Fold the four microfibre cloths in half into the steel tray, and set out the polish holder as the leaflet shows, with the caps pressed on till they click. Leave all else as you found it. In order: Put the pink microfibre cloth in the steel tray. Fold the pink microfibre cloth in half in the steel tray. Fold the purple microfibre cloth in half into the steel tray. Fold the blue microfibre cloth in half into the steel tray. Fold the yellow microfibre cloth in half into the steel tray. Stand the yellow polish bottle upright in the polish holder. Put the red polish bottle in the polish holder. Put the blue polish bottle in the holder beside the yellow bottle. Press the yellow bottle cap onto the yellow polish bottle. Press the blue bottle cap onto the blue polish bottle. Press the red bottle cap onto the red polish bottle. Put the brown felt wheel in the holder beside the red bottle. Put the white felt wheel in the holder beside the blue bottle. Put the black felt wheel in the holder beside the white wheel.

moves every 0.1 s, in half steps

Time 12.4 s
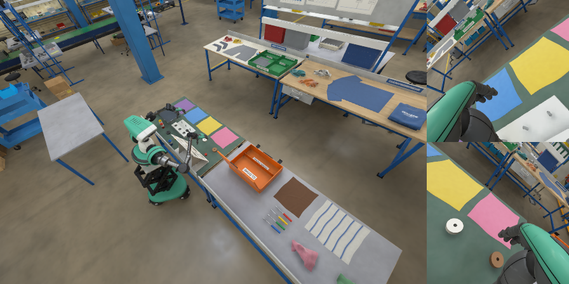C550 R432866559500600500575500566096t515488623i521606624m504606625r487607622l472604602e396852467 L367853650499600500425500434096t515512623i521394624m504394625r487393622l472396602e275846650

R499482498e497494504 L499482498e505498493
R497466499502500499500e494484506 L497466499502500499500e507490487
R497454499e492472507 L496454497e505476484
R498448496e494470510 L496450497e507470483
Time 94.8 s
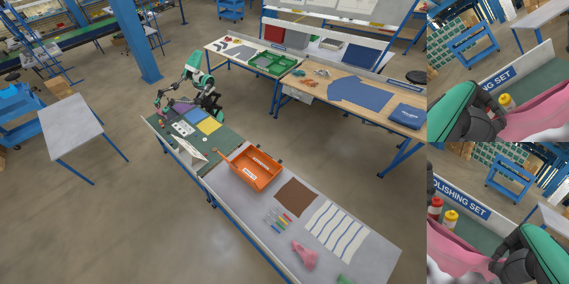C550 R271879726498596472432478430000t516537624i517551624m507545562r490543556l478542551e316868832 L300878694472596500577522559000t517459623i517445624m507455563r490457556l478458551e410865728

R497536497499500501500 L497536497499500501500
R501534501497500503500 L501534501497500503500
R504534504 L507536504
R507532507497500503500 L509532505497500503500
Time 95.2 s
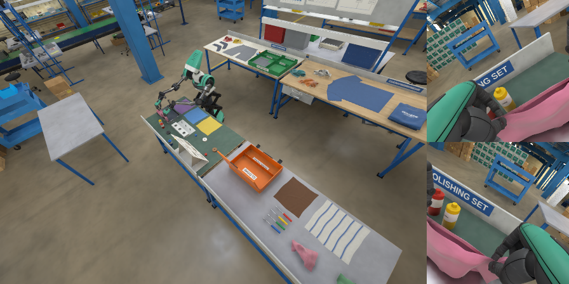C550 R271887726496596471432476430000t516537624i517551624m507545562r490543556l478542551e318871833 L300886694471596499577524559000t517459623i517445624m507455563r490457556l478458551e412869729

R513528512 L513528509
R517524516497500503500 L517522516499500504500
R522518521 L523518522e527536509
R525516523499500501500 L526518522499500501500
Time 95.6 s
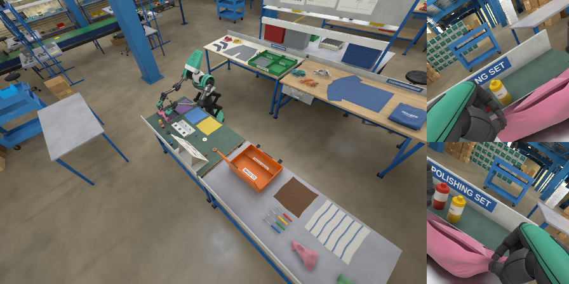C550 R275892730495595469433474431000t516537624i517551624m507545562r490543556l478542551e319877838 L304891698469595498576526559000t517459623i517445624m507455563r490457556l478458551e417875730

R526518525497500503500 L526518522499500501500
R525518523 L526518522497500503500
R523518522499500501500e504516534 L525518523497500503500
R523518522499500501500 L523518522
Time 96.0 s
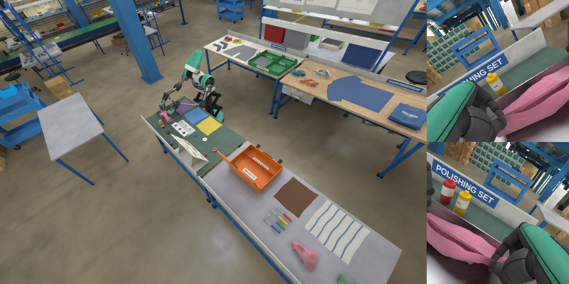C550 R280896735493594468433472431000t516537624i517551624m507545562r490543556l478542551e320881845 L309895702467594496576529559000t517459623i517445624m507455563r490457556l478458551e424881732

R523520522497500503500 L523520522499500501500
R523520519 L523520519497500503500
R522520521497500503500 L523520519497500503500
R522520521497500503500 L523520519497500503500
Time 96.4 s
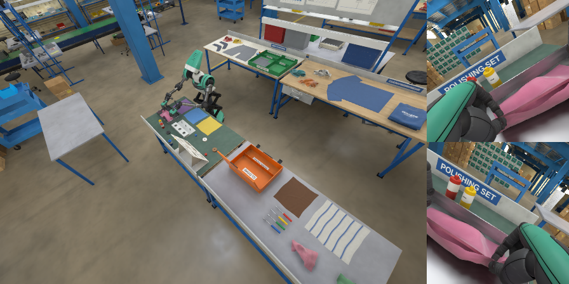C550 R285900739491593466434468432000t516537624i517551624m507545562r490543556l478542551e323885852 L314899707465593495575532558000t517459623i517445624m507455563r490457556l478458551e430886733

R522520521497500503500 L522520521497500503500
R520518519497500503500 L520518519497500503500
R515514514 L515514514
R509510508499500501500 L510510507499500501500
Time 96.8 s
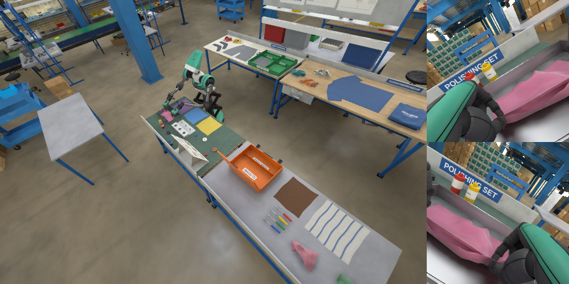C550 R289904742489593464434466433000t516537624i517551624m507545562r490543556l478542551e325888857 L318903710463593493574534558000t517459623i517445624m507455563r490457556l478458551e436890735

R504504504
hold
R500498500
L501500501
Rt505540478 Lt504466481i507535479
R501500501t503529486i505475486m500499503r500499502l501499501 Lt502476488i505525487m500500502r500501502l501501501
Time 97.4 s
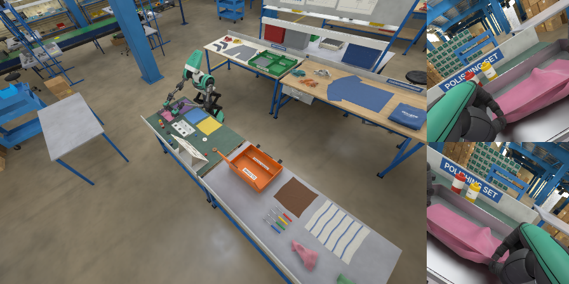C550 R289904743489593464434466433000t516537624i517551624m507545562r490543556l478542551e326889858 L318903710463593493574534558000t517459623i517445624m507455563r490457556l478458551e437890736

R503500503t500506497i500499498m500497505r500497504l501498505 L503498503t500498498i501504498m500502506r500502506l501502505
R504498504t499488500i498516501m500499507r500498508l500499505 L504498504t499514501i499487501m500503508
R506498505t499486500i498520501m499500509l500499504 L506498505t498517502i498484502m500501508
R506498505t499485501i498519501 L506498505t499517502i498483502r500502503l500500502
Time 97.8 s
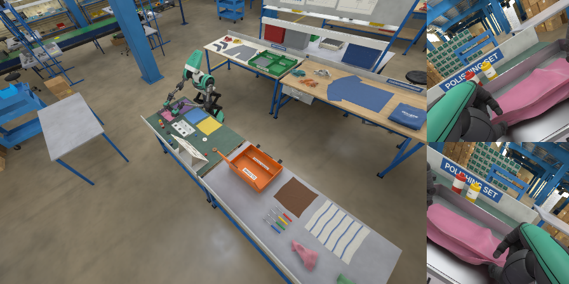C550 R290904743489593464434466433009t515530624i515564625m507544570r490540564l479540556e326889859 L319903711463593493574534558008t516470624i516436625m507457571r490459562l479460556e437891736

R506496505t500493501i500507501m500499503r500500502l500500502 L506496505t499507501i499494501m500499503r500501503
R506492505t500498500m500500501r500500502l500500502 L506492505i500499500r500500502l500500502
R507490507t500501500i500498500 L506490505t500499500r500500502
R507486507 L507486507r500499502
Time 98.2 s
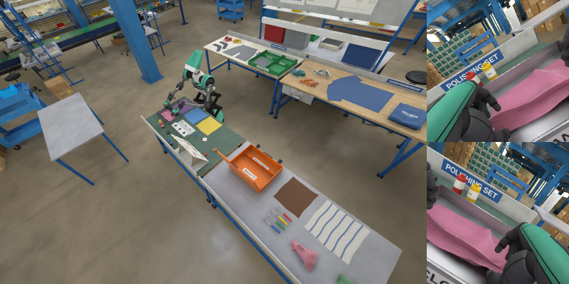C550 R291903744489593464434466433019t515523624i515571626m506543574r490540566l478540558e326889860 L320902712463593493574534558019t515477625i515429626m507456573r490460565l478460558e438891736

R506482505l500499501 L507482507l500501501
R504472504503500497500 L504472504503500497500
R503464503505500494500 L503464500505500494500
R500458500510500490500 L499456499510500490500l501500501
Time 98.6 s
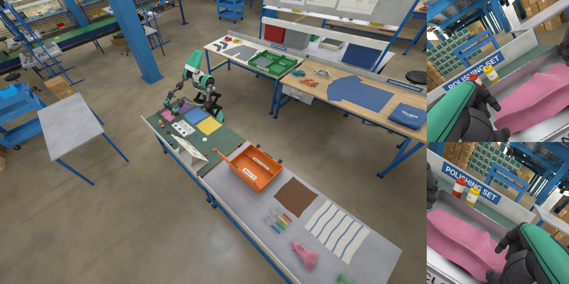C550 R292898746491593466433468432018t515524624i515570625m506544574r490540566l478539559e324888859 L321896713465593494575532558018t515476624i515430626m507456574r490460566l478461559e437889735

R497454494512498487500 L496454496512500487500e467470477
R493452493512498487500 L491452495512500487500
R493454493511500486500 L491454495512500487500
R494462495508500488500 L494460495510500490500
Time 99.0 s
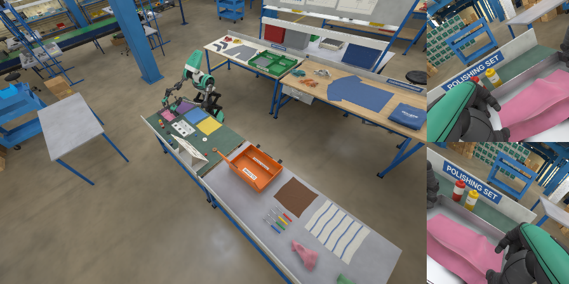C550 R291888745500596474431481430018t515524624i515570625m506544574r490540566l478539559e320882851 L320887712474596503577519561018t515476624i515430626m507456574r490459567l479461560e429883730

R496472496507500493500 L496472496507500493500
R497484497 L497486497504500496500
R500494500501500499500
hold
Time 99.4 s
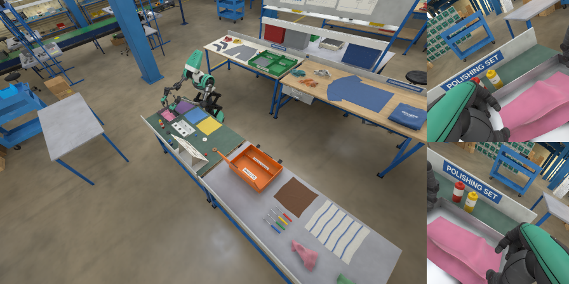C550 R291884744504597477431486429018t515524624i515570625m506544574r490540566l478539559e318880848 L320883712477597506578514561018t515476624i515430626m507456574r490459567l479461560e425880729

R500500500
hold
R494502495 L496500496501500499500
R488504489501500499500 L488504489
R478510482506500497500 L477510481501500496500
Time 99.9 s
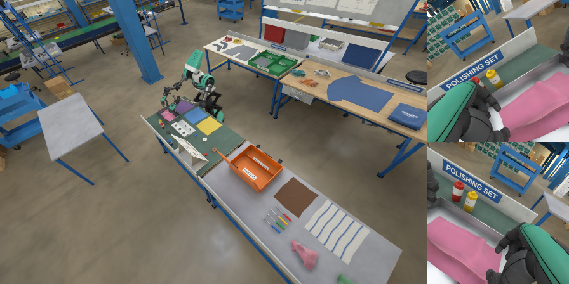C550 R290885743504597477430487429018t515524624i515570625m506544574r490540566l478539559e318879847 L319884711478597507578513561018t515476624i515430626m507456574r490459567l479461560e424879729

R469516474506500497500 L469518474503500494500
R467522471504500496500 L468522473504502493500
R468526473504500496500 L469524474503502494500
R472528474507500496500 L472528477503500494500
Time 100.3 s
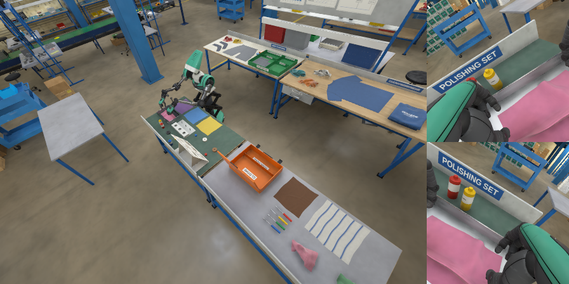C550 R283890737508598482430492429018t515524624i515570625m506544574r490540566l478539559e318876840 L312888705483598509579508560018t515476624i515430626m507456574r490459567l479461560e418875730

R475528477506500497500 L475530480504500496500
R480532481506500497500 L480532481504500496500
R481536485506500497500 L483536484503500494500
R484538488504500496500 L484538488503500494500
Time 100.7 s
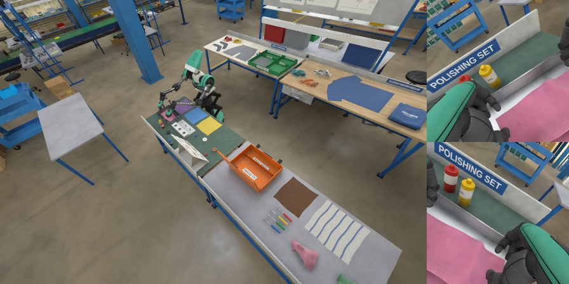C550 R278897733511599487430498428018t515524624i515570625m506544574r490540566l478539559e319874834 L307896701488598513580502561018t515476624i515430626m507456574r490459567l479461560e412872731

R486538489503500497500 L487538491
R491530492501500499500 L491530492501498499500
R496518496 L496520496501498499500
R500508500 L499508499
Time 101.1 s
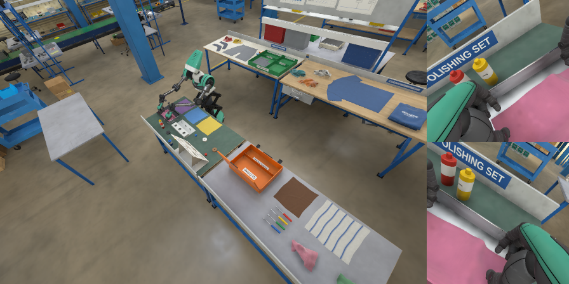C550 R276903732513598488430500428018t515524624i515570625m506544574r490540566l478539559e320873831 L305902699490598514579499561018t515476624i515430626m507456574r490459567l479461560e409871733

R501502501500500500500
hold
hold
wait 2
R501504499 L501502501
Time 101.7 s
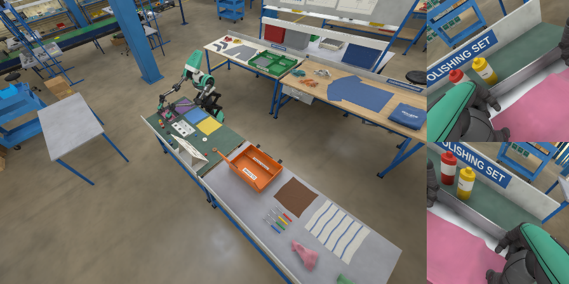C550 R276904732513598488430500428018t515524624i515570625m506544574r490540566l478539559e320874832 L305903699490598514579500561018t515476624i515430626m507456574r490459567l479461560e410871733

R501510499 L501510501
R501516499 L500516500
R500516500 L500516500
R501514501 L499512501
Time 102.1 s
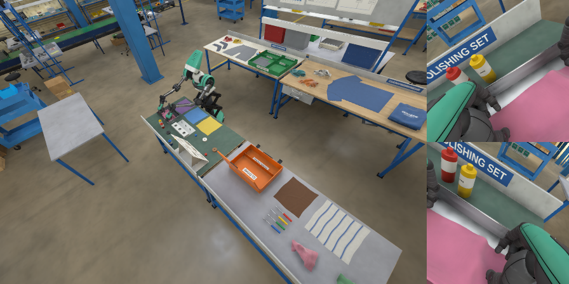C550 R276907731513598488430500428018t515524624i515570625m506544574r490540566l478539559e320874831 L305906699490598514579499561018t515476624i515430626m507456574r490459567l479461560e410872733

R501510501 L499508501
R500506500 L501506501
R500506500
hold
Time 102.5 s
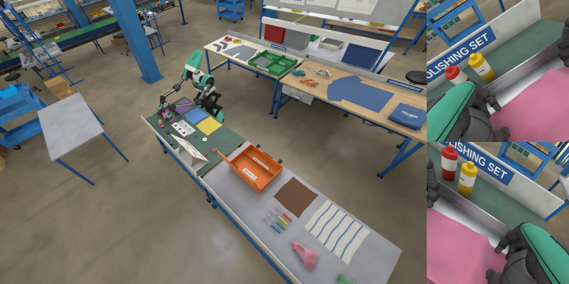C550 R277908731513598488430500428017t515525624i515570625m506544574r490540566l478539559e321875832 L305906699489598514579500561018t515475624i515430626m507456574r490459567l479461560e410872733

Rt501499500
Lt500501500
Lt500502500
Rt500498501
hold
L500504500
hold
Lt501502501
Rt500505500i500496500 Lt500497501i500506500
hold
Rt500505500i500496500 L500506500t500495500i500506500
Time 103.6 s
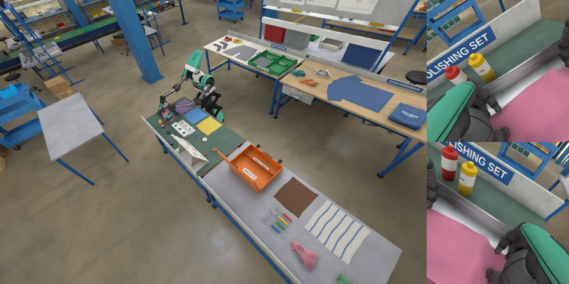C550 R277908732513598488430500428014t516527625i515568625m506544574r490540566l478539559e321875832 L305906699490598514579500561015t515475625i515434626m507456574r490459567l479461560e410872733

Rt499505500i500495500 Lt500494500i500506500
R499504499t499504500 Lt500494500i501506500
Rt499505500i500495500 Lt500495500i501507500
R499506499t499505500i500495500 Lt500494500i501507500
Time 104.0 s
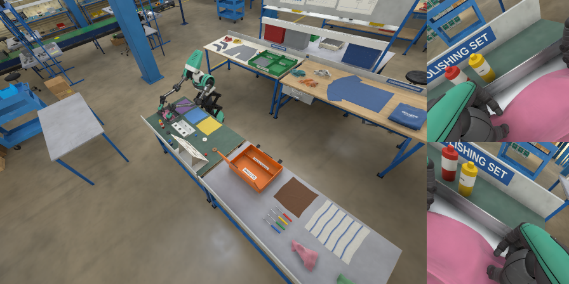C550 R277908731513598488430500428007t516532625i515563625m506544574r490540566l478539559e321875831 L305906699489598514579500561007t515470625i516440626m507456574r490459567l479461560e410872733

Rt499505500i500495500 Lt499493499i500507499
Rt499505500i500495500 L500506500t499493499i500507499
Rt499505500i501494500 Lt500493499i501507499
Rt499506500i501494500
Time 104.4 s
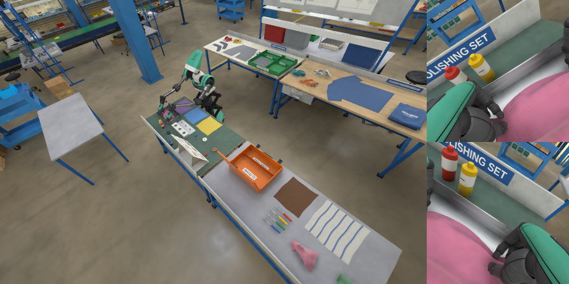C550 R277908731513598488430500428000t516537625i516557626m506544574r490540566l478539559e321875831 L305906700489598514579500561000t515465625i516446626m507456574r490459567l479461560e410872733

Rt499506500i501494500 Lt500494499i501507498
Rt499507499i501493499 Lt500496499i500504499
Rt499503499i501492498 Lt502482494i503518493m500500499r500500498l500500499
R499506501t500510497i502489497 Lt504468485i506532483m500500497r500500497l500500497
